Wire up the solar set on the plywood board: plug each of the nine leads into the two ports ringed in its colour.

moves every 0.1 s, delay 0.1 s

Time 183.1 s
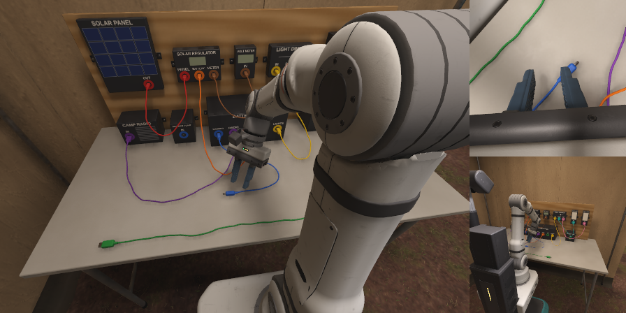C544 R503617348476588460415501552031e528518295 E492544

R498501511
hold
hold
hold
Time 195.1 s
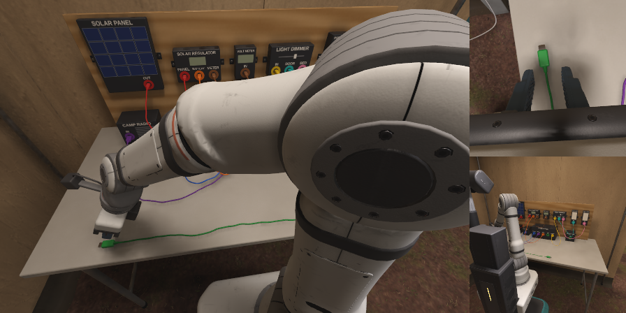C544 R421618308450587496491499600033e520516275 E492544

hold
hold
hold
R500500500
R496506500
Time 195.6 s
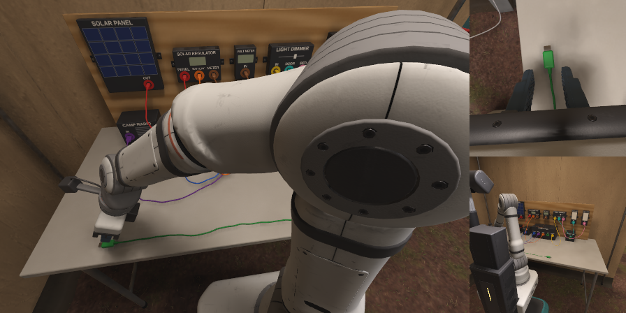C544 R421618308450587495490500599033e519516275 E492544

R489517499500499500500
R484526499
R483528498500498500500
R487525498
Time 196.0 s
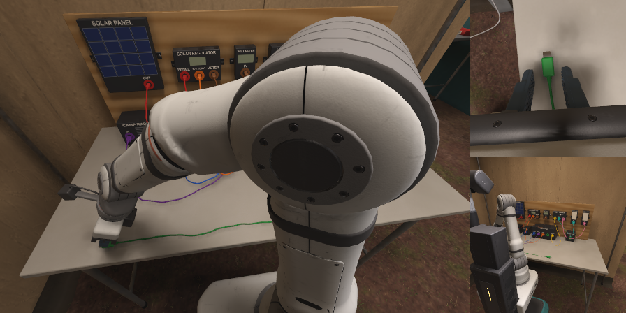C544 R416626308450587494488500599033e510517279 E492544

R492520499
R496515500
R497513500
R498511500
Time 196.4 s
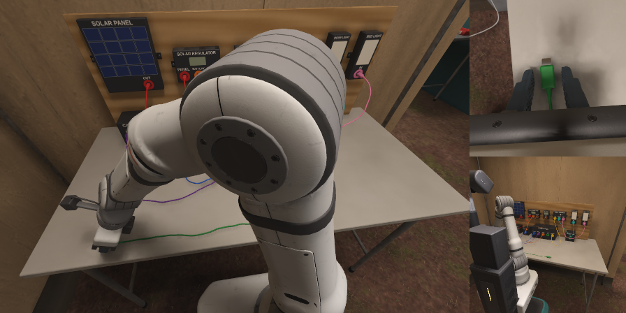C544 R413633307450587494488500599033e504519282 E492544

R499506500
hold
hold
R500502500500500499467
hold
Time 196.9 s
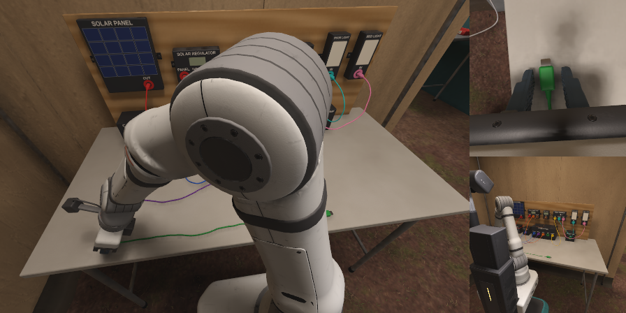C544 R413634308450586494488500599033e503520282 E492544

hold
R500502500500500500500
R500502499
hold
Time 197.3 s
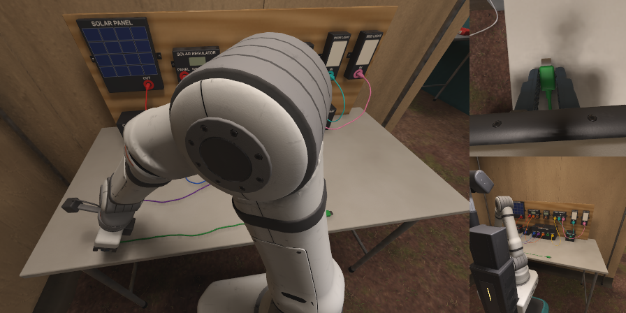C544 R413634308450587494488500599017e503520282 E492544

hold
hold
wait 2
R500487500
R501473501
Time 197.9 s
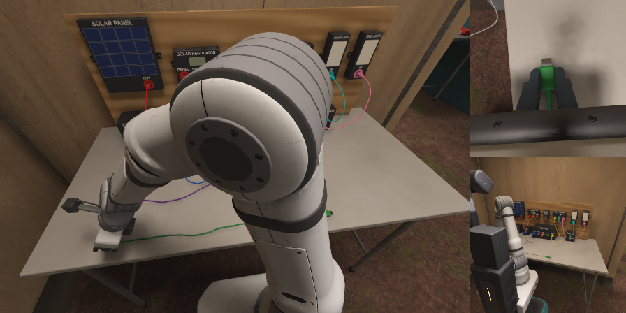C544 R413633307451587494488500599017e504519282 E492544

R504464504500502500500
R510469507500504500500
R519477513500508500500
R531485519500512500500
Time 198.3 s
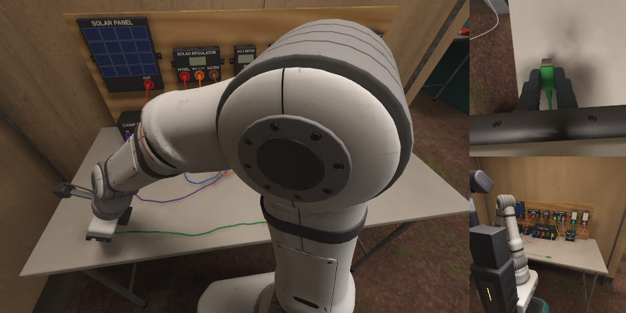C544 R417621310450587497493500600017e514517278 E492544

R546491527500517500500
R558493533500522500500
R564494536500525499500
R565495537501525499500
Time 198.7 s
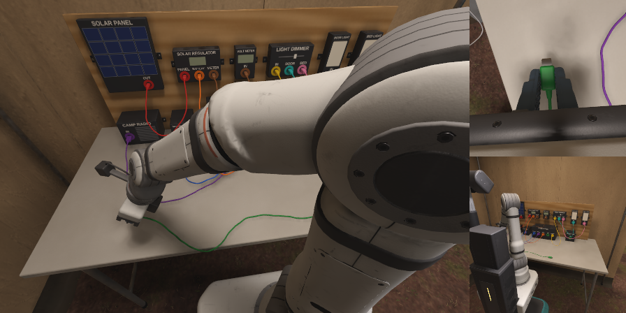C544 R438617322450586510521501598017e529515271 E492544

R566496537501525499500
R566496536501525499500
R562498534500524499500
R557499532500522499500
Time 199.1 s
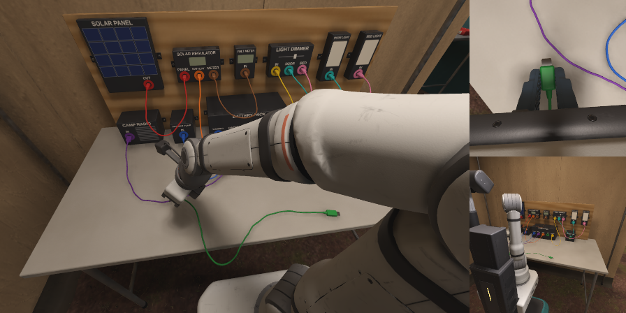C544 R464616336457586526552500585017e539515260 E492544

R555498531500521499500
R556498531500521499500
R559499535500522499500
R563499539501524499500
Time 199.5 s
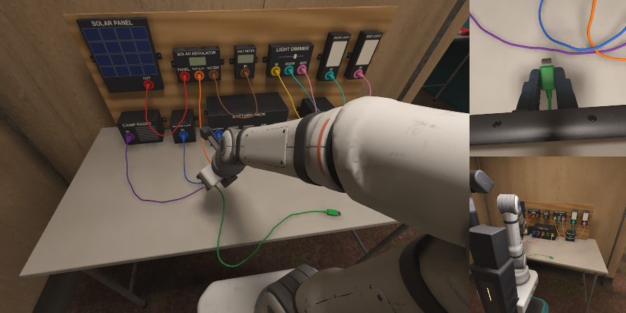C544 R487615349466587537575501567017e538516254 E492544

R564499543501524499500
R563500545500524499500
R560502549500523499500
R556503552500522499500
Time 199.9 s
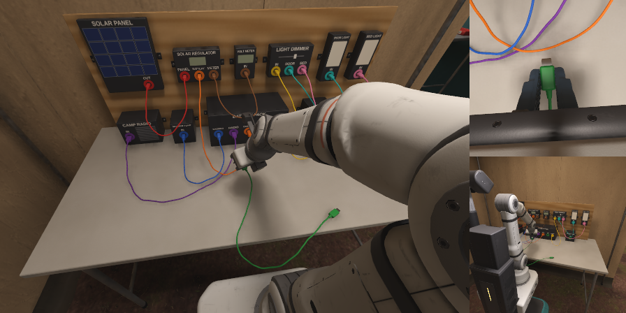C544 R512615366480587545592501539017e533515261 E492544

R550505557501520499500
R541507560501518499500
R527509558501513499500
R514509550500507500500
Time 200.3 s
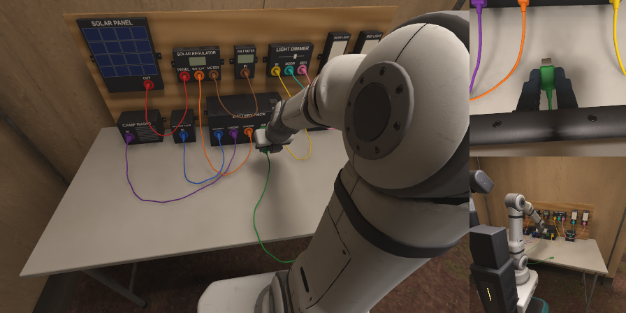C544 R529617388492587549599500516017e532516282 E492544

R506506531500503500500
R502503513
hold
R499500500
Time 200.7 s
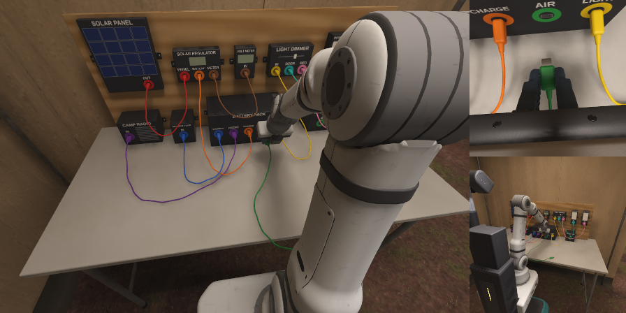C544 R530619396493587549599500513017e532517290 E492544

hold
hold
R500500511
R500501522
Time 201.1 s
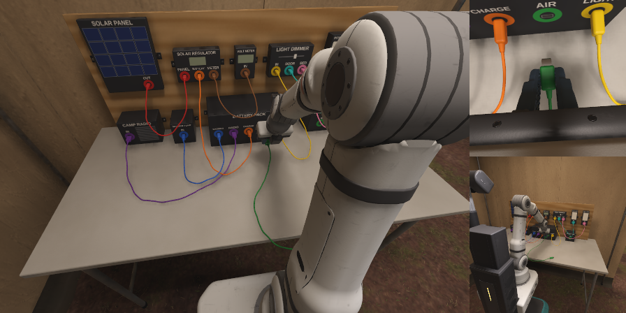C544 R530619398493587549599500514017e532517291 E492544

R499502527
R498501524
R498499520501500500500
R498500517
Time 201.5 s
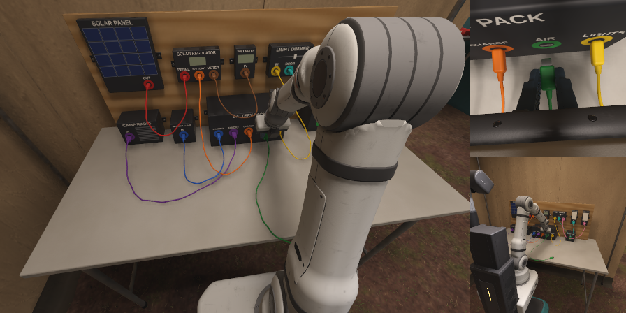C544 R530620407493587549599500514017e532519300 E492544

R498500514
R498499513
R498500514
R498500515
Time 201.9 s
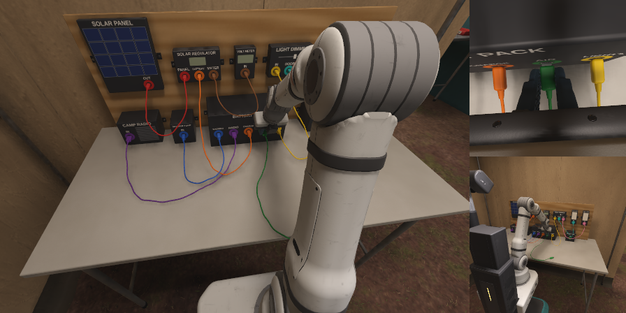C544 R529619412493587549599500513017e532521304 E492544

R498500512
hold
hold
R499500505
R500500499
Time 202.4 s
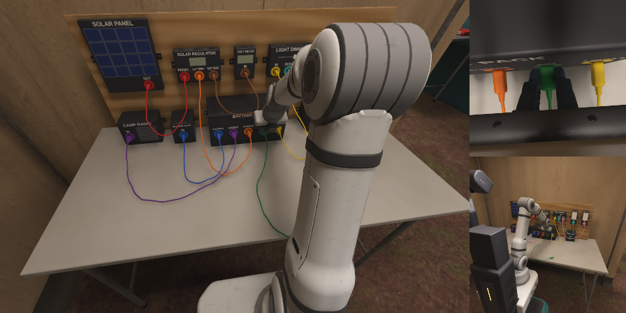C544 R529619413493588548599500513017e532521305 E492544

R500500498
hold
hold
R500500498499500500515
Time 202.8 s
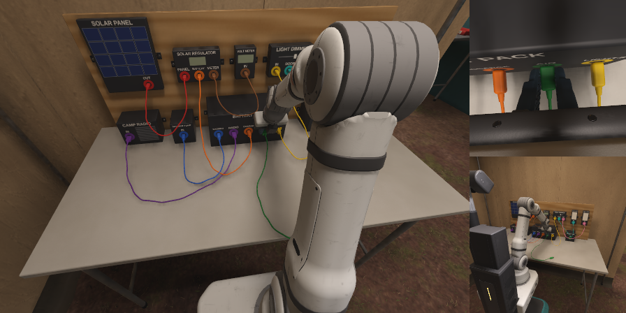C544 R529619412493586550599500513017e532521303 E492544

hold
hold
hold
hold
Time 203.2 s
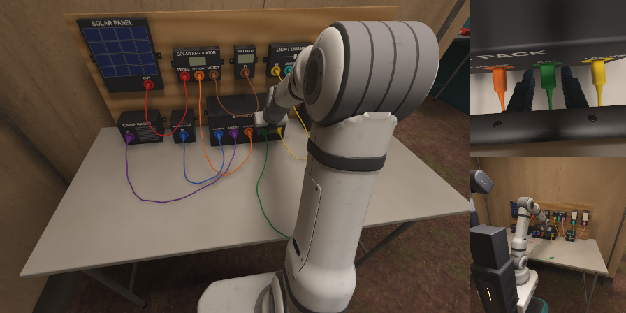C544 R529620411493587549599500513032e532521303 E492544

hold
R501494494
R502485483
R505477468500501500503
R507475456
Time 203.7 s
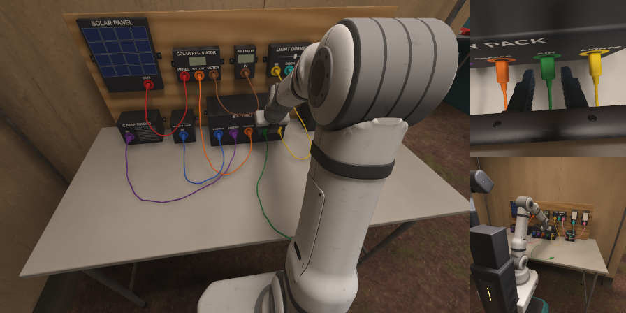C544 R531613403494587549599500513032e532518295 E492544

R510476445500502500500
R512477437499503500500
R516478433498507500500
R522479433497513500500
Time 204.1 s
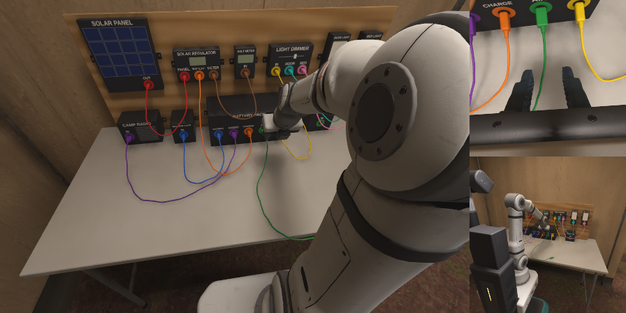C544 R535605381496587549600500508035e532515268 E492544

R529481437496521500500
R536483443494528500500
R539486453493532501500
R537489463493532501500
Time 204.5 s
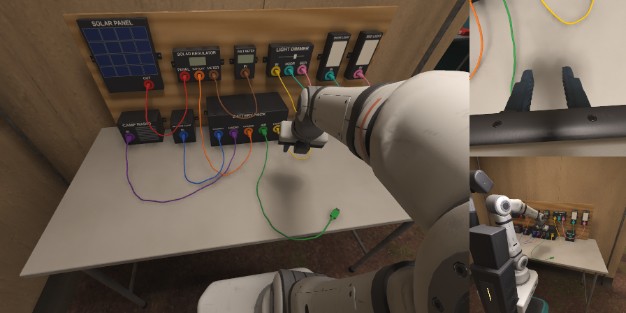C544 R548598358511590543597501474035e528518245 E492544

R532492472494530501500
R527494479495526502500
R527496480495526502500
R529497478495529503500
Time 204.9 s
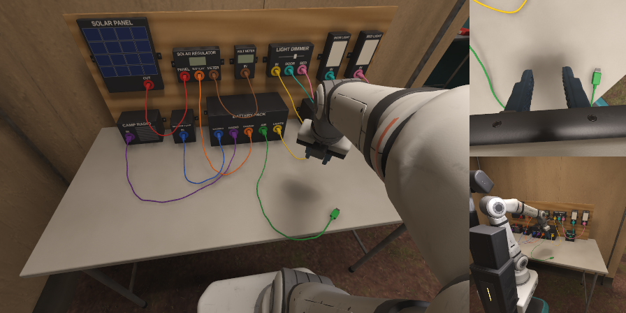C544 R559596348522593530580501440035e525518242 E492544

R532500474495532504500
R534504472495534505500
R531514473496531504500
R524526478497524503500
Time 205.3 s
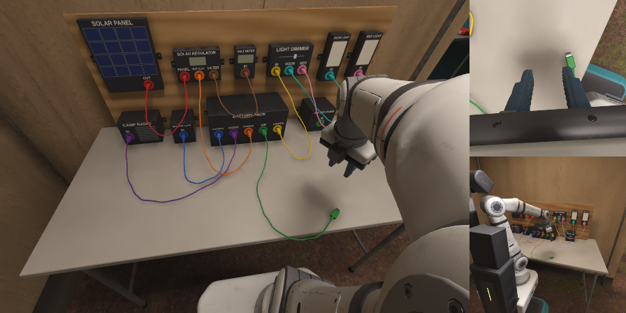C544 R572597337525596513546501411035e522518246 E492544

R514526484499515502500
R506515493499507501500
hold
hold
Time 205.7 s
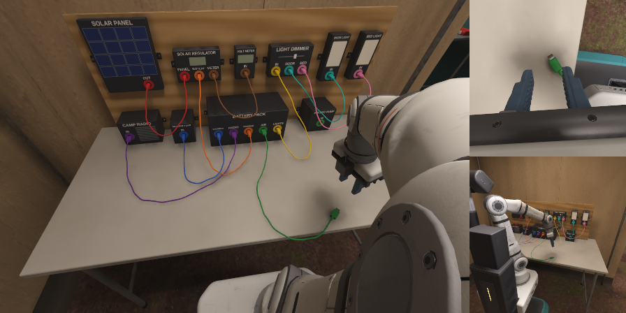C544 R576604333524597508533500405035e522517249 E492544

hold
hold
R500500501 B499500500
R500500503 B497500500
R500500505 B495500500
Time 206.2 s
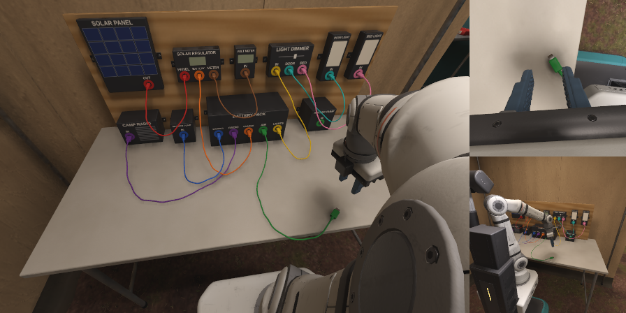C544 R576604333525597508533500406035e522517250 E492544

R499500507 B494500500
R499500509 B492500500
R499499510 B490500500
R499499511 B488500500
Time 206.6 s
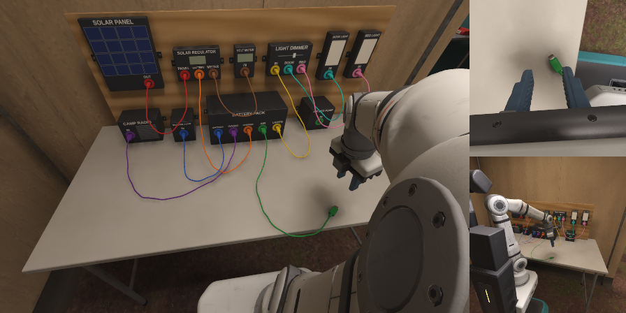C544 R576604336525597508533500406035e524516252 E492544

R498500513 B487500500
R498500515 B485500500
R498500516 B484500500
R497500516 B484500500
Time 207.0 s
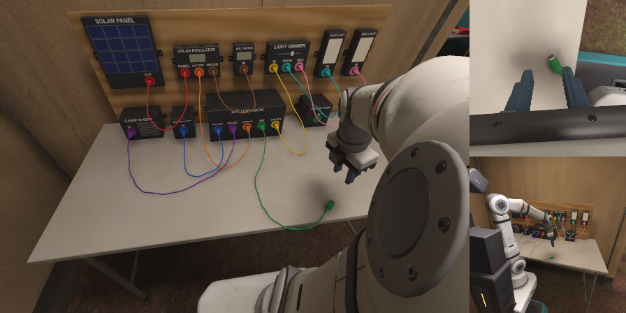C544 R575604342525597508533500406035e527515257 E492544

R497500517 B483500500
R498500517 B482500500
R498500516 B482500500
R498500517 B483500500
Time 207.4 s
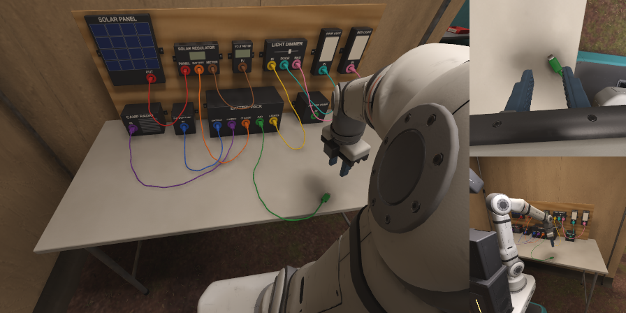C544 R574604349525597508533500406035e530515263 E492544

R497500517 B483500500
R498499516 B484500500
R498500515 B484500501
R498500514 B485500501
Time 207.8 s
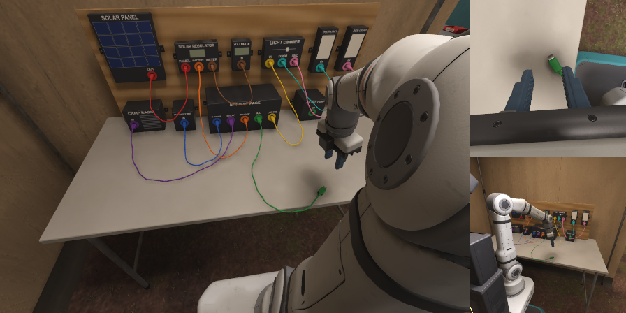C544 R573604356524597508533500406035e532515268 E492544

R498500512 B487500501
R498500512 B489500501
R498500511 B490500501
R499500508 B491500501
